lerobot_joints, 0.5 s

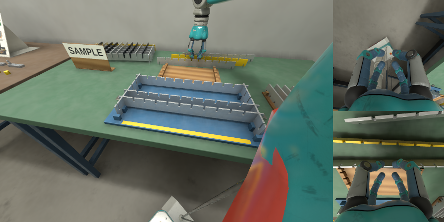R joints 45 68 -48 57 -98 79 3, 479 -594 55, 0 -2 -100, -99 13 0, 27, tips 0 -20 123, 20 0 123, 0 20 123, -20 0 123. L joints 86 87 -95 119 -84 69 61, 381 373 165, 0 0 -100, 97 24 0, 27, tips 0 20 123, 20 0 123, 0 -20 123, -20 0 123. Torso joints 532. Base. Head -44 44. Camera 135 -57 270, 52 -50 -69, -70 -72 0
{"right_j1.pos": 44.7, "right_j2.pos": 67.6, "right_j3.pos": -48.5, "right_j4.pos": 56.8, "right_j5.pos": -98.4, "right_j6.pos": 79.1, "right_j7.pos": 3.3, "right_grip.pos": 22, "right_thumb_x.pos": 0.0, "right_thumb_y.pos": -20.5, "right_thumb_z.pos": 123.5, "right_index_x.pos": 19.9, "right_index_y.pos": 0.0, "right_index_z.pos": 122.9, "right_middle_x.pos": 0.0, "right_middle_y.pos": 20.2, "right_middle_z.pos": 123.3, "right_ring_x.pos": -20.5, "right_ring_y.pos": 0.0, "right_ring_z.pos": 122.7, "left_j1.pos": 85.6, "left_j2.pos": 87.4, "left_j3.pos": -95.4, "left_j4.pos": 119.5, "left_j5.pos": -84.4, "left_j6.pos": 69.2, "left_j7.pos": 60.8, "left_grip.pos": 22, "left_thumb_x.pos": 0.0, "left_thumb_y.pos": 20.5, "left_thumb_z.pos": 123.3, "left_index_x.pos": 20.4, "left_index_y.pos": 0.0, "left_index_z.pos": 123.4, "left_middle_x.pos": 0.0, "left_middle_y.pos": -20.4, "left_middle_z.pos": 123.2, "left_ring_x.pos": -19.9, "left_ring_y.pos": 0.0, "left_ring_z.pos": 123.0, "t1.pos": 531.9, "forward.pos": 0.0, "left.pos": 0.0, "turn_left.pos": 0.0, "pan.pos": -44.1, "tilt.pos": 44.0}

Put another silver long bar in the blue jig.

{"right_j1.pos": 43.7, "right_j2.pos": 65.1, "right_j3.pos": -49.2, "right_j4.pos": 53.9, "right_j5.pos": -99.1, "right_j6.pos": 76.4, "right_j7.pos": 2.2, "right_grip.pos": 14, "right_thumb_x.pos": 0.0, "right_thumb_y.pos": -14.5, "right_thumb_z.pos": 123.5, "right_index_x.pos": 15.9, "right_index_y.pos": 0.0, "right_index_z.pos": 123.9, "right_middle_x.pos": 0.0, "right_middle_y.pos": 15.2, "right_middle_z.pos": 123.3, "right_ring_x.pos": -16.5, "right_ring_y.pos": 0.0, "right_ring_z.pos": 123.7, "left_j1.pos": 85.6, "left_j2.pos": 87.4, "left_j3.pos": -95.4, "left_j4.pos": 119.5, "left_j5.pos": -84.4, "left_j6.pos": 69.2, "left_j7.pos": 60.9, "left_grip.pos": 22, "left_thumb_x.pos": 0.0, "left_thumb_y.pos": 20.5, "left_thumb_z.pos": 123.3, "left_index_x.pos": 20.5, "left_index_y.pos": 0.0, "left_index_z.pos": 123.4, "left_middle_x.pos": 0.0, "left_middle_y.pos": -19.8, "left_middle_z.pos": 123.4, "left_ring_x.pos": -20.3, "left_ring_y.pos": 0.0, "left_ring_z.pos": 123.5, "t1.pos": 531.9, "forward.pos": 0.0, "left.pos": 0.0, "turn_left.pos": 0.0, "pan.pos": -44.0, "tilt.pos": 44.0}
